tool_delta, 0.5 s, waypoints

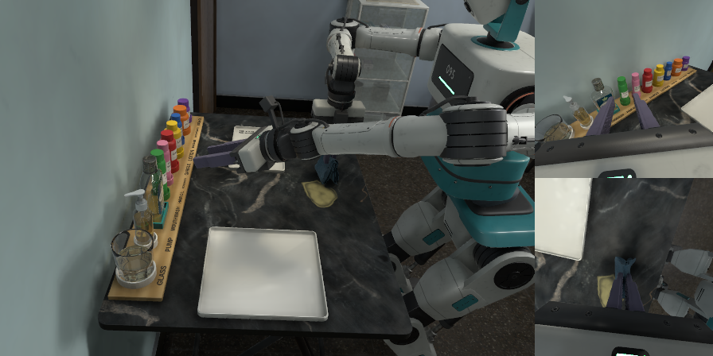R 216 645 1056, -1 100 0, 100 1 8, 7. L -98 534 850, -79 45 41, 46 0 89, 44. Base. Camera 710, 4 56 82, 100 -7 0

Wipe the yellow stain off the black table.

R500500550500500500498 L499499501 B500500500
